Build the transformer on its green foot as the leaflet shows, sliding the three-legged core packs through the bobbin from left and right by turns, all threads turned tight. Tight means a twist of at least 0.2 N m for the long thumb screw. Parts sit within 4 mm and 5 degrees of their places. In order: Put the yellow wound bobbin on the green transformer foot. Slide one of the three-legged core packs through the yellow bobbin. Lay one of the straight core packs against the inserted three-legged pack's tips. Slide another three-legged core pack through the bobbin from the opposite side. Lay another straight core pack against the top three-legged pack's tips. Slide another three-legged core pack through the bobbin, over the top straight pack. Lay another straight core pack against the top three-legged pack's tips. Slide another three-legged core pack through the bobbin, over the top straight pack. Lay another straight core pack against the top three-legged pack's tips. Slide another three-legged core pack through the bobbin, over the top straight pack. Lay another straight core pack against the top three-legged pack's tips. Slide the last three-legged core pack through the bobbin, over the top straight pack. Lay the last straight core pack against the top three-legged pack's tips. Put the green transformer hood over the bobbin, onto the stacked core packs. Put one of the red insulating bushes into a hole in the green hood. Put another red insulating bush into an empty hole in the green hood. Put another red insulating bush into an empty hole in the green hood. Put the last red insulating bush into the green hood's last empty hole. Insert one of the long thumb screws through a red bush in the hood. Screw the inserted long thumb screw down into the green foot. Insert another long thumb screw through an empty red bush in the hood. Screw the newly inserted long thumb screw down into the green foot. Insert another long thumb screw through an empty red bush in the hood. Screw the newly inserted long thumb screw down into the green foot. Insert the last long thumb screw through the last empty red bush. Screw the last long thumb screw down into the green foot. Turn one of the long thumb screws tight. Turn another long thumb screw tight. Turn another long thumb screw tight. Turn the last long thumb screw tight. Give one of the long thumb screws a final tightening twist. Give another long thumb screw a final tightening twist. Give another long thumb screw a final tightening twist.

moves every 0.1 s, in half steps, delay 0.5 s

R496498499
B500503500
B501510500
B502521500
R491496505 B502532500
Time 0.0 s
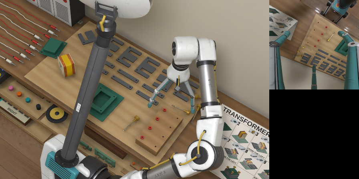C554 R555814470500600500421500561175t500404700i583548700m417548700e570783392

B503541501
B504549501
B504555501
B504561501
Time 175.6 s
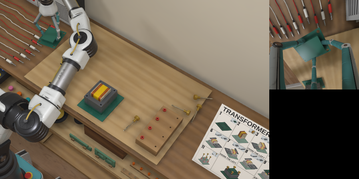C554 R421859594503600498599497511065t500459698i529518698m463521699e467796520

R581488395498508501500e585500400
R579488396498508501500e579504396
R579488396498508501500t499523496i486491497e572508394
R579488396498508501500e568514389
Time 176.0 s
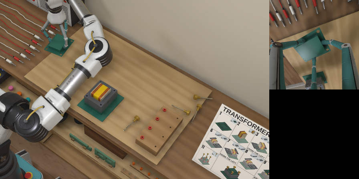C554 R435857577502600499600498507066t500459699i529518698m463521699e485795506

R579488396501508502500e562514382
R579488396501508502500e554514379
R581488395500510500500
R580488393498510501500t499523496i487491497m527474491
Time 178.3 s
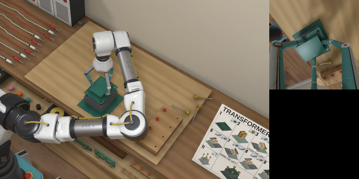C554 R485856513500600500599500490066t500458699i529517699m463521699e515805433

R496508501500500500500
R496508499
R497508499
R497510499
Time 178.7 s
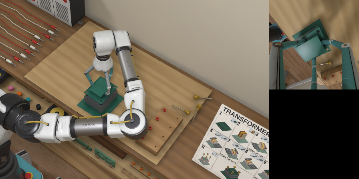C554 R485857514499600498599500489066t500458699i529517699m463521699e515805435

R498510501
R497508499
R497506499
R496506499
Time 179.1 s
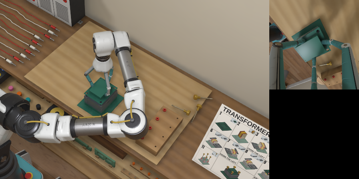C554 R485859514499600498599500489066t500458699i529517699m463521699e515806435

hold
hold
hold
R497498499t499513498i494495499m515485496
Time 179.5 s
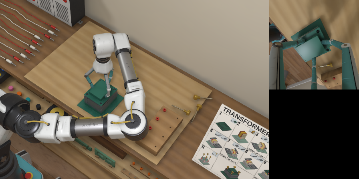C554 R485862514499600498599500489066t500458699i529517699m463521699e515807434

Rt500501500i499500500m501499500
Rt500499500i501500500m499500500
Rt500499500i501501500m499500500
Rt500499500i502501500m499500500
Rt500498500i502501500m498501500
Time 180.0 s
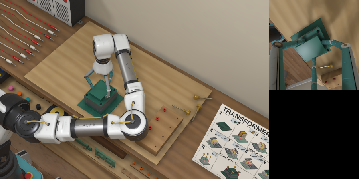C554 R485862514499600498599500489069t500457699i530518699m462522699e515808434

Rt500493500i511506500m494503500
Rt500493500i514508500
Rt500497500i514508500m497501500
Rt500501501i510505501m501500500
Ri501500501
Ri497498500
Ri495497500
hold
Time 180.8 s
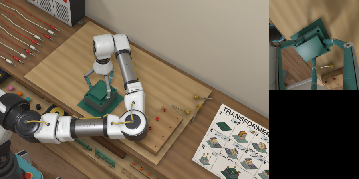C554 R485862514499600498599500489087t500449699i542525699m456525699e515808434

hold
R496484501
R499470498t500503500i498499500m502498500
R511456488t500508500i493496500m507496500
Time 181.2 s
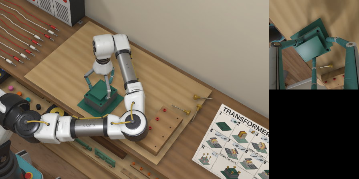C554 R485863514499600498599500489088t500451700i545526699m457525699e515808434

R529452473500502500500t500512500i490494500m510494500
R556468454502506499500t500500499i490494500m510494500e494504437
R577488434502510499500t500495500i490494500m510494500e491520410
R592504423502512499500t500494500i490494500m510494500e487530399
